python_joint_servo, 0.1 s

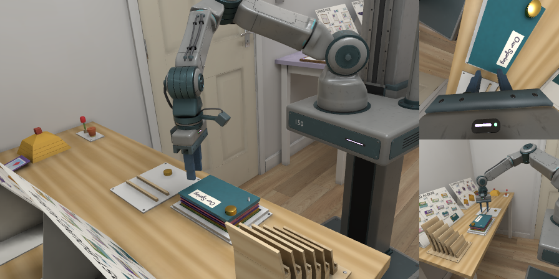R joints -134 -62 -114 102 -65 63 96, 580 -28 90, 1 0 -100, 79 62 1, 36. Torso joints 542. Base. Camera 939 646 515, -47 -78 -41, -83 55 -9
arm.servo_j([-2.332, -1.089, -1.983, 1.779, -1.141, 1.105, 1.671])
arm.gripper.move(0.036)
torso.move(0.542)
base.move(0.000, 0.000, 0.000)

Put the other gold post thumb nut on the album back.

arm.servo_j([-2.223, -1.124, -1.955, 1.757, -1.168, 1.137, 1.315])
